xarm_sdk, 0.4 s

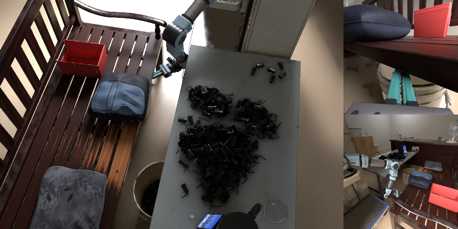R 538 -475 321, 62 -79 -6, -79 -61 -12, 3. Camera 1725 -94 2080, -48 -10 -87, -19 98 0
arm.set_servo_cartesian([538.0, -474.8, 321.5, -116.1, -82.0, -116.1])
arm.set_gripper_position(28)

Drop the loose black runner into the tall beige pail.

arm.set_servo_cartesian([537.2, -474.8, 321.7, -116.2, -82.0, -116.0])
arm.set_gripper_position(156)
